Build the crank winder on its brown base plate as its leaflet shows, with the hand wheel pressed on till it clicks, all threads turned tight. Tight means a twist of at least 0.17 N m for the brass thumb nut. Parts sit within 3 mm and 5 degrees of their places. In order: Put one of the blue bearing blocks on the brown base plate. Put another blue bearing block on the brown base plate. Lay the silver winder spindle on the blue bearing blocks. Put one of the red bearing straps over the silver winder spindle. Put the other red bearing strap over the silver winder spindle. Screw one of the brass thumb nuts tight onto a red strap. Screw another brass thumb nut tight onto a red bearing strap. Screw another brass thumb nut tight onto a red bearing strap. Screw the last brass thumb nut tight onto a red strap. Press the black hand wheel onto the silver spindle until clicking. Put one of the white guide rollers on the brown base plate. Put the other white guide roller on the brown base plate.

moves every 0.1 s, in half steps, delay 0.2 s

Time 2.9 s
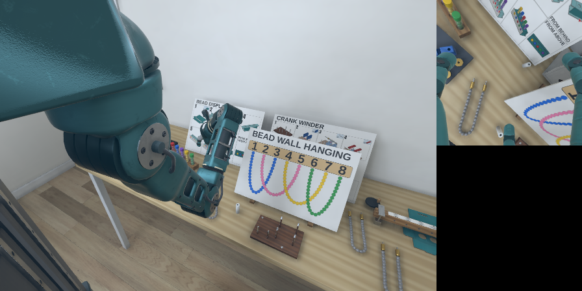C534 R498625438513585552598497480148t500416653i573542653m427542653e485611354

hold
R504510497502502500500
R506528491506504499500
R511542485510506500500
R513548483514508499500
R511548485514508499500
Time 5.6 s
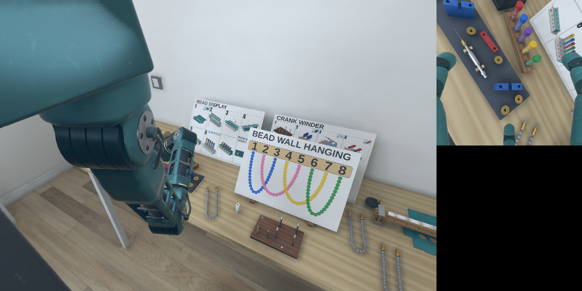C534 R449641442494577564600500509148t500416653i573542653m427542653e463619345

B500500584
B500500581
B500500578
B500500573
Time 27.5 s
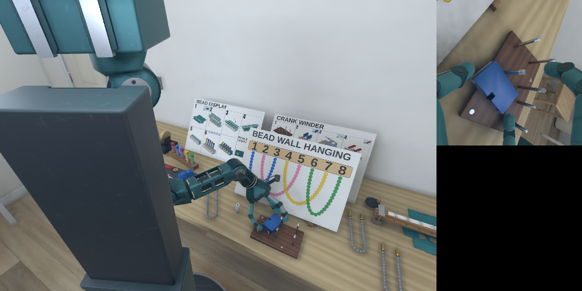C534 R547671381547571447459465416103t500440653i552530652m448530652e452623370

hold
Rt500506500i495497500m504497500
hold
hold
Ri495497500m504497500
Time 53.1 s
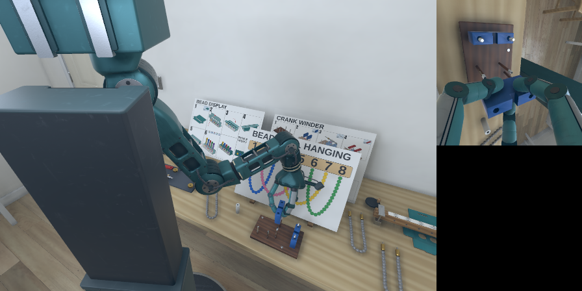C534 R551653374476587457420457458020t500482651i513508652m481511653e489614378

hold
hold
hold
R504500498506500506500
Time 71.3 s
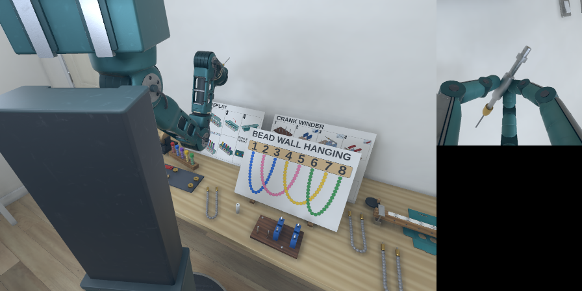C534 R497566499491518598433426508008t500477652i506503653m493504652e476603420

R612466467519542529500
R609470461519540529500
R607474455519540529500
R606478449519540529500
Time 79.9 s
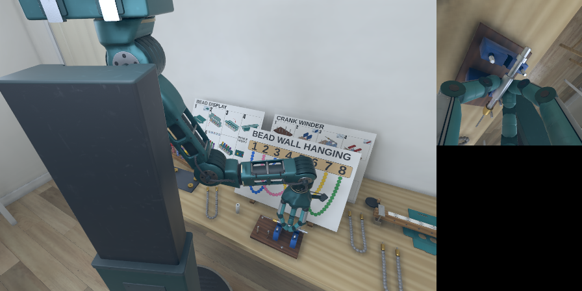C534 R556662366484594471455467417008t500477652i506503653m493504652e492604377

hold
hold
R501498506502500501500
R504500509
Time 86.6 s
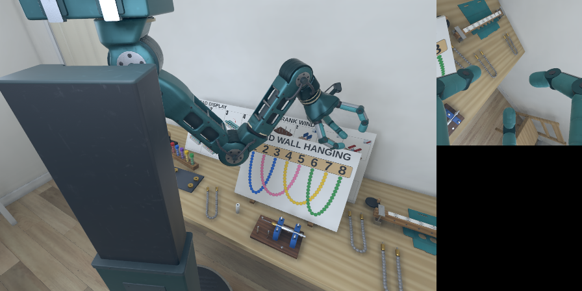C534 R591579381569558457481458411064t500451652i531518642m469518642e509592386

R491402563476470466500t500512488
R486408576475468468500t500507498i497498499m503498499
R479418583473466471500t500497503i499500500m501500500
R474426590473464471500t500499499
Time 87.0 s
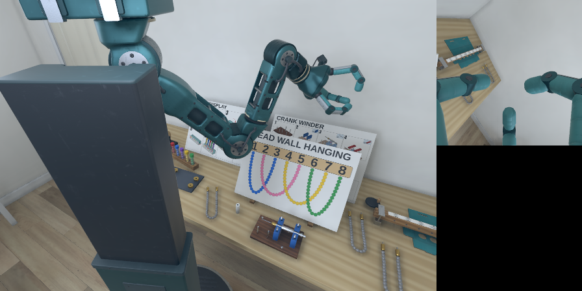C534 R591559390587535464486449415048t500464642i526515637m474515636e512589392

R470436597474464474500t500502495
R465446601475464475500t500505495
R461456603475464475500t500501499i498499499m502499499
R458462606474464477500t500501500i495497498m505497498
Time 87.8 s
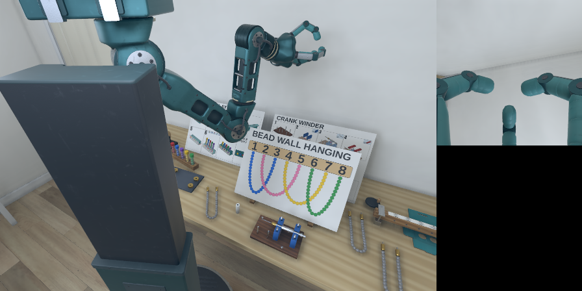C534 R579531431599493509501423436038t500470637i522513635m478513635e509586409

R441484602473466476500
R439488601473466476500
R435492601471466475500
R433496600469468474500
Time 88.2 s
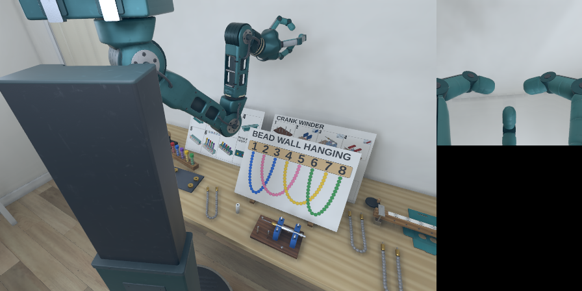C534 R566526457590481540501411454041t500471637i525514636m475514636e504586418

R431504599468470473500
R432510597465470473500
R431516596463470472500
R432524594461472471500
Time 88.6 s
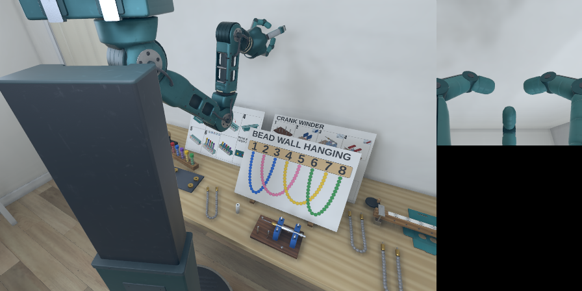C534 R552525479574477564492404475041t500471637i525514636m475514636e497586426

R433534592460472470500
R432540590457472471500
R428546585457472471500
R425548578461472471500
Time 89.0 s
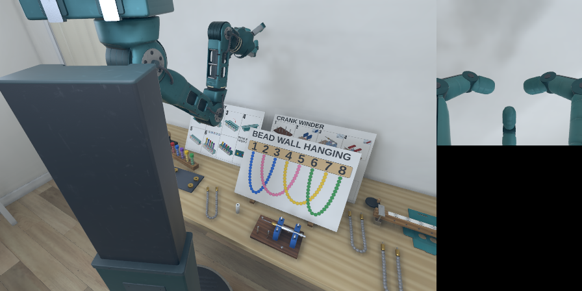C534 R537531499554485583474403499041t500471637i525514636m475514636e489585434

R421552573463470472500
R418556567465468473500
R415556560468468473500
R411560555469466474500
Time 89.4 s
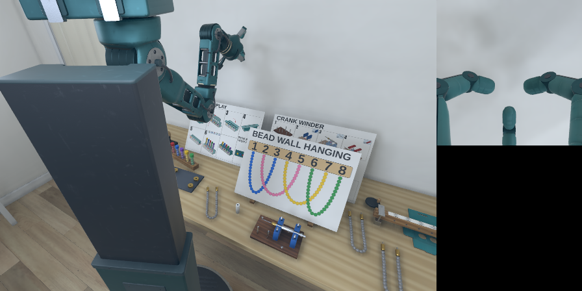C534 R523540515537499593456412517041t500471637i525514636m475514636e481584439

R408560549471466475500
R407562543471466475500
R406564538474464474500
R406566533475464475500
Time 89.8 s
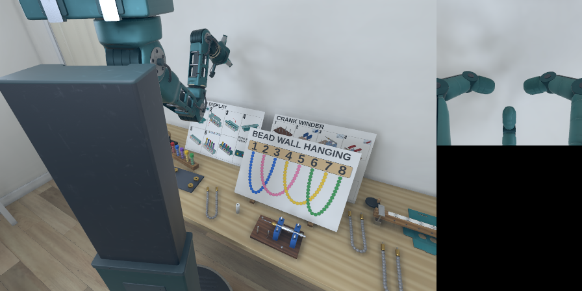C534 R502554529513519597433430523041t500471637i525514636m475514636e472585442

R403566527477464476500
R402566521477462476500
R402568514480460476500
R403568508480460476500
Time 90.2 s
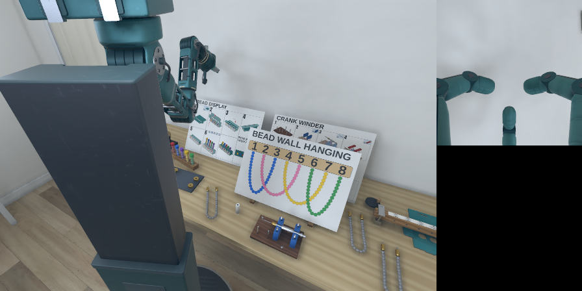C534 R481568536493537593416447515041t500471637i525514636m475514636e463587442

R402570502482462477500
R402570498482460477500
R403572493483460478500
R403570489484460476500
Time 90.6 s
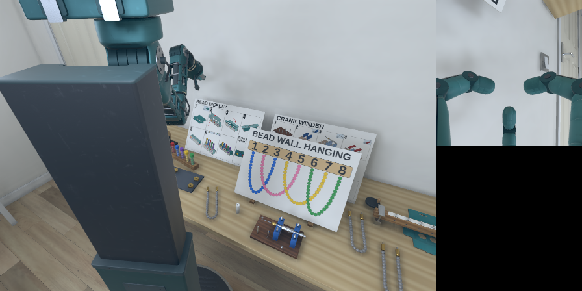C534 R460583538476553581407464496041t500471637i525514636m475514636e456589440

R406572481484458476500
R413568476485460479500
R447544483491474487500
R480516494
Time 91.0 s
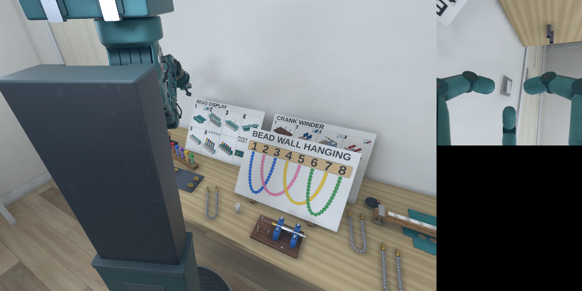C534 R439599536464568565407478471041t500471637i525514636m475514636e448591438

hold
hold
hold
R500498500
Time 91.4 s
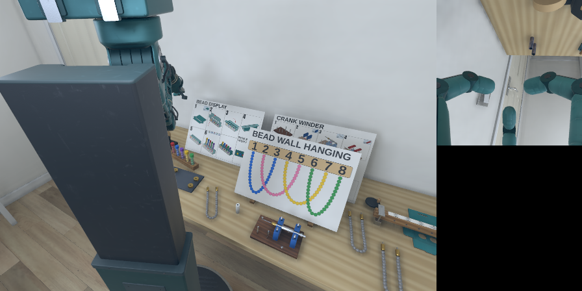C534 R432605534461572558409482461041t500471637i525514636m475514636e446592436

hold
hold
R500498500
hold
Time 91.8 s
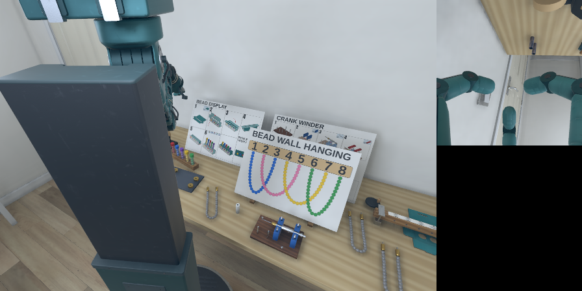C534 R432605534461572558409482462041t500471637i525514636m475514636e446592436

hold
hold
R464530487495482490500
R428560472489464479500
R409578460488456474500
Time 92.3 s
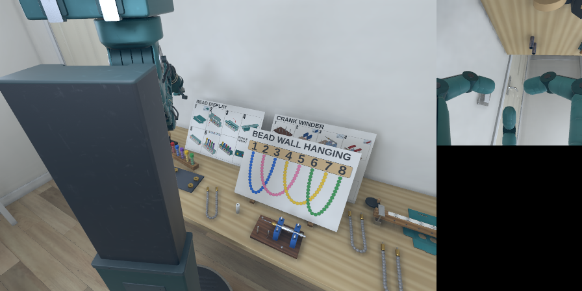C534 R432605534461572557410483461041t500471637i525514636m475514636e446592436

R413578455488454474500
R418576451490454475500
R422576447490454475500
R426578442491452473500
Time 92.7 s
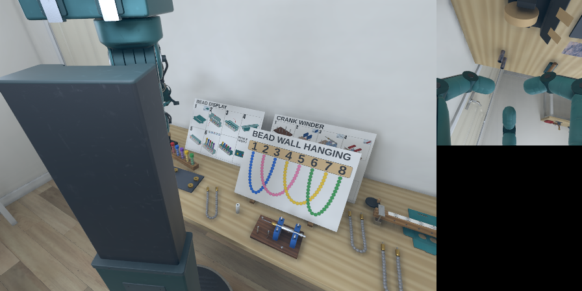C534 R414621525461584537424493435041t500471637i525514636m475514636e440595433

R430578438491450473500
R434578433493450474500
R435576431493448474500
R441578425494446472500
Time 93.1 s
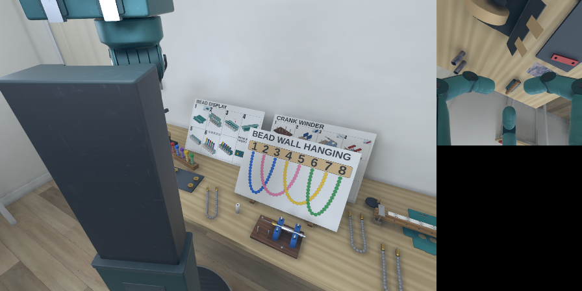C534 R400636513467592520447500415041t500471637i525514636m475514636e435597427

R448576425495446473500
R456572427497450475500
R462566432498454477500
R472558440498458480500
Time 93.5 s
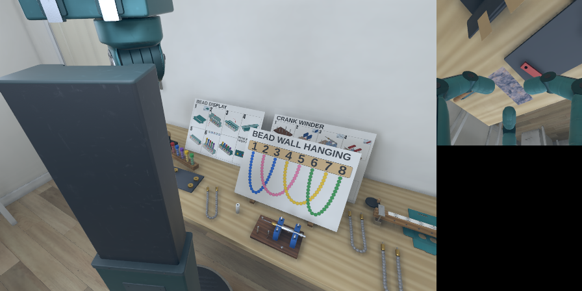C534 R388652498481598506484502401041t500471637i525514636m475514636e430599421

R478554448499464483500
R484546462500472488500
R489540472500480493500
R494532482500490496500
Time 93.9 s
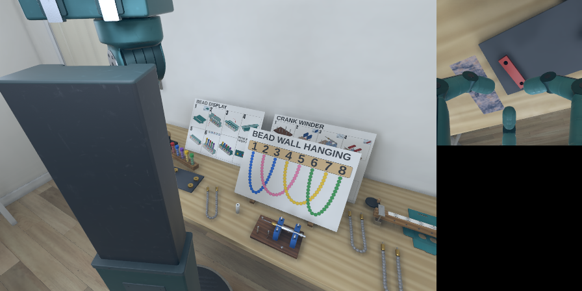C534 R381667484498600500517501402041t500471637i525514636m475514636e427601415

R500524493
R500512500
R499504502499500502500
hold
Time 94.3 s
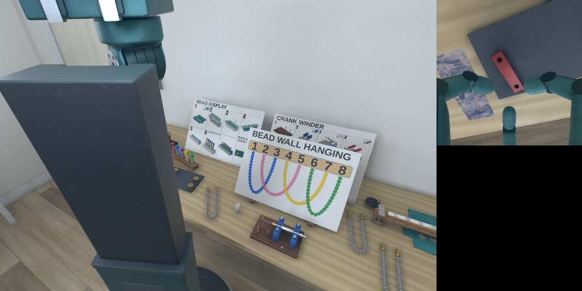C534 R380672481501600501524501403041t500471637i525514636m475514636e426602414

hold
R502514501
R502528501500498500500
R499534502
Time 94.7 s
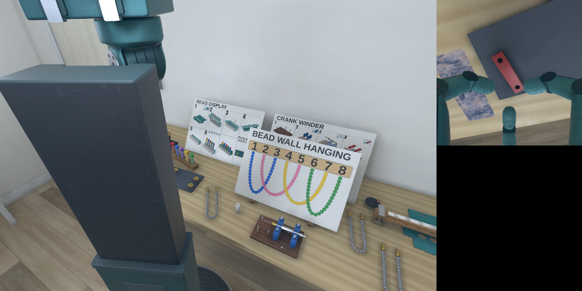C534 R380673481500600500524500403041t500471637i525514636m475514636e426601414

R499532502
R500526500
R500518500
hold
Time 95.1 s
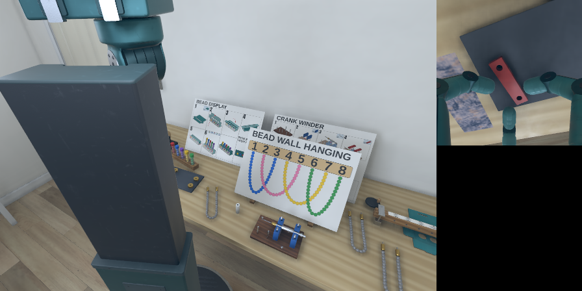C534 R380680481500600500525500403041t500471637i525514636m475514636e424600416

hold
hold
Rt500506500i496498500m504498500
hold
Ri496498500m504497500
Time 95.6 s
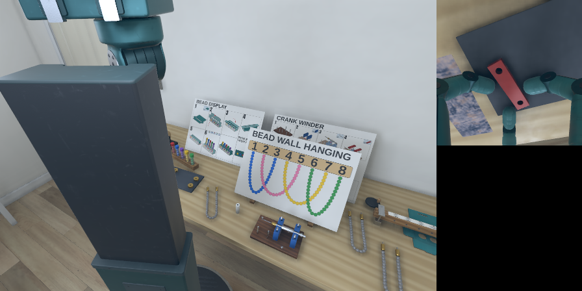C534 R380682481500600500525500403041t500471637i525514636m475514636e424599417

Rt500503500i496498500m504497500
Rt500503500i496498500m504498500
Ri496498500m504497500
Rt500503500i496498500m504497500
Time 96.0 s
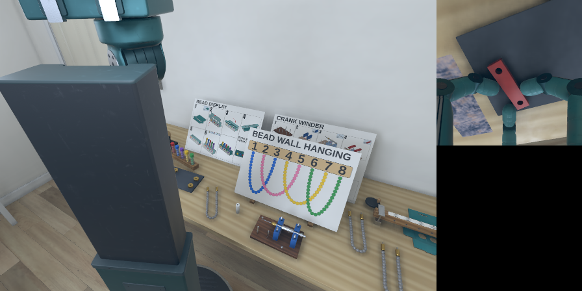C534 R380682481500600500525500403031t500477637i521512636m479512636e424599417

Rt500501500i501500500m505497500
Rt500499500
Rt500500499i498499499m501499499
Rt500502498i495497497m503498497
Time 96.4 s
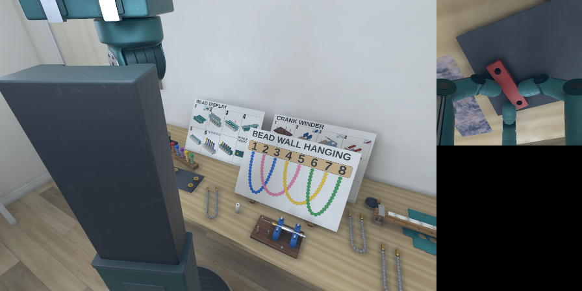C534 R380681481500600500525500403025t500479637i519511637m483510637e424599417

Rt500504498i493496497m504498497
Rm504498497
hold
hold
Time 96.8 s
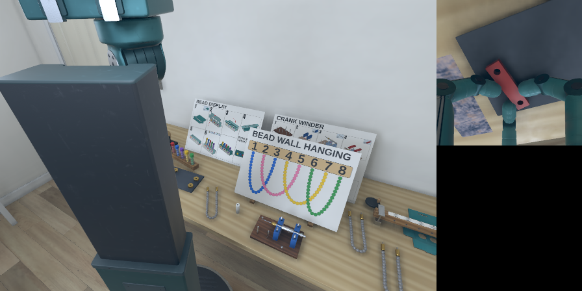C534 R380682481500600500525500403024t500480636i519511636m485509636e424599417

hold
hold
R500502500
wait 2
R502470504501502498500
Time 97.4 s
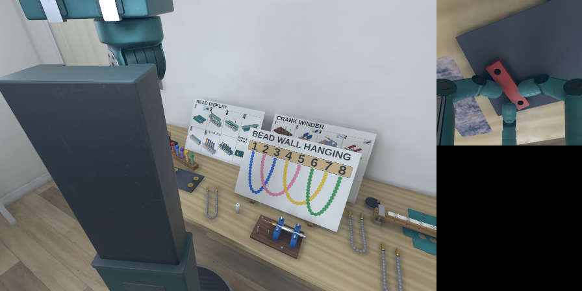C534 R380682481500600500525500403022t500481636i519511636m485509636e424599417

R504436509500504500500
R511410524502510504500
R525404539505516508500
R540402553507524511500
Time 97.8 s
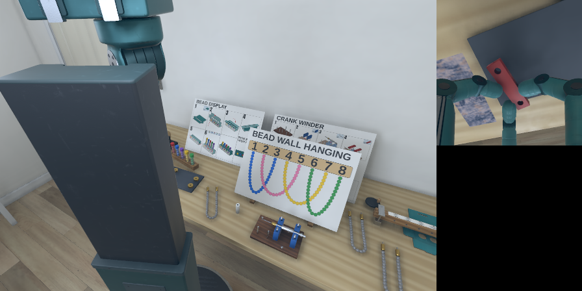C534 R380675482500600501524501403022t500481636i519511637m485509636e425601415

R549406561509530513500
R555408563509532513500
R558408558509532513500
R565406550509532515500
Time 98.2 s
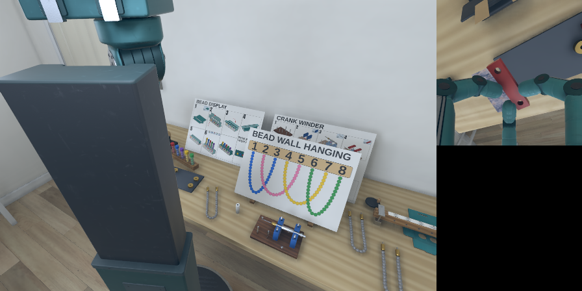C534 R388655492493600506507507400022t500481636i519511637m485509636e430602416

R570408543510532514500
R575408535510532514500
R578408530510530514500
R582410523512530515500
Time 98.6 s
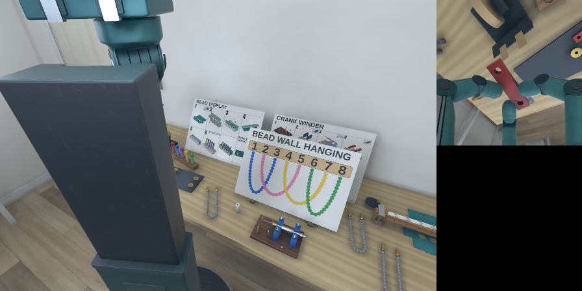C534 R403633504484597517480514403022t500481636i519511637m485509636e434601420

R584412517512532515500
R591416510509534515500
R597422504509534515500
R601432497508536514500
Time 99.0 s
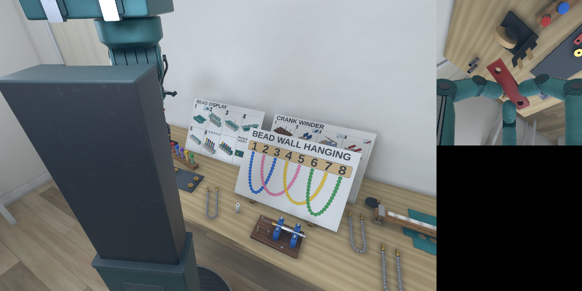C534 R420614509479593530457519412022t500481636i519511637m485509636e440601423

R607438491509536513500
R610446486506538513500
R612454483504540512500
R614460479504542512500
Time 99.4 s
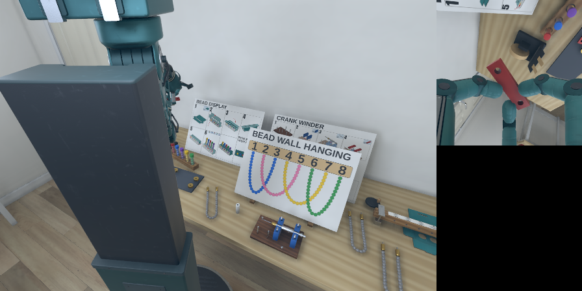C534 R442600508478588542434518428022t500481636i519511637m485509636e447600426

R617466474504542512500
R618474470501542513500
R616480466500542512500
R616486462501542510500
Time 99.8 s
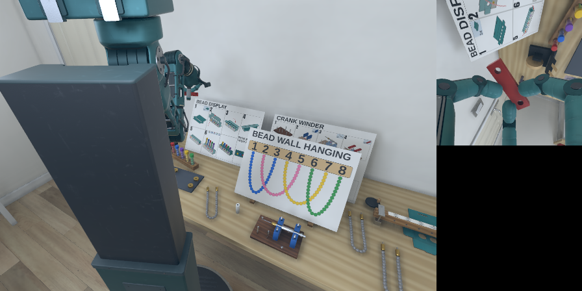C534 R466592503484585551413512451022t500481636i519511637m485509636e456599428

R615488459499542509500
R613492455499542509500
R612494452499540506500
R611496447498538503500
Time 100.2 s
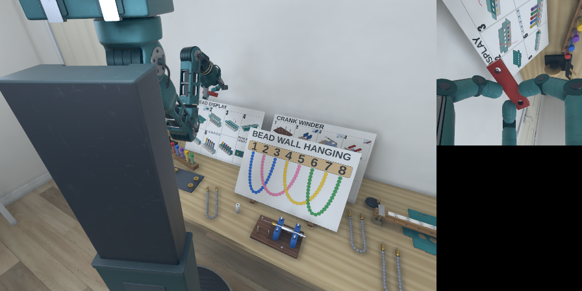C534 R491589495493584554402505480022t500481636i519511637m485509636e466598427

R610498444498538503500
R608500440497536505500
R604502435495536504500
R602502432496534502500
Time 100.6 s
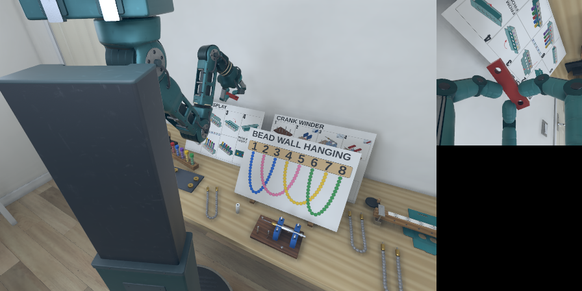C534 R512588485503584554400501504022t500481636i519511637m485509636e477597425

R598506427494534501500
R594508422494532501500
R590508420493532503500
R586512415493532503500
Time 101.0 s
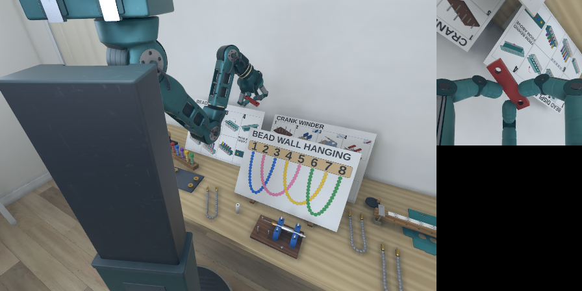C534 R536589468515586549405499532022t500481636i519511637m485509636e486596420

R581516409492532505500
R574524405492534505500
R568528403493534507500
R560538401492534509500
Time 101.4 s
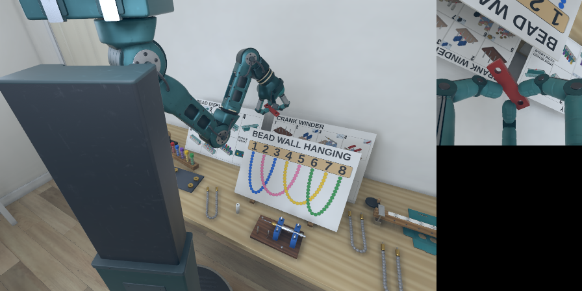C534 R554592449522589541415497552022t500481636i519511637m485509636e495595414

R553544401494536510500
R541556401493538512500
R533564402492536514500
R521574407490536515500
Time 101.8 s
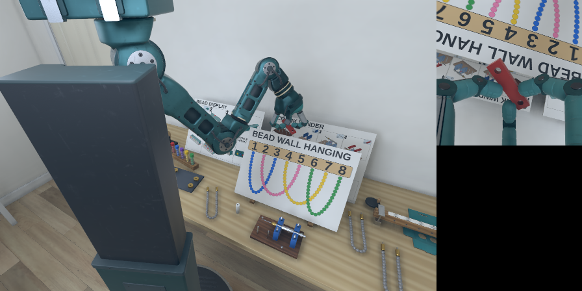C534 R565599431525591532429495570022t500481636i519511637m485509636e499596405

R510582412492536516500
R498588416492534516500
R489592420490532515500
R482592420489532517500
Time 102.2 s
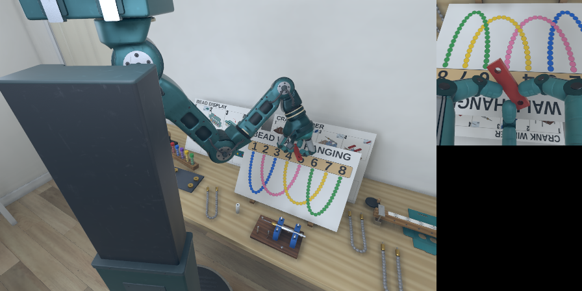C534 R569617408520596520453492588022t500481636i519511637m485509636e499598397

R476590421489532517500
R471586423490530515500
R464584426489528514500
R461578431490526513500
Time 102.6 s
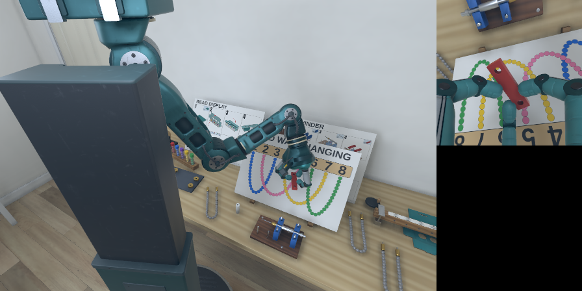C534 R566634393513599511473493596022t500481636i519511637m485509636e494602391

R461570438490524513500
R467562451494520510500
R473556464495514508500
R482548479495508504500
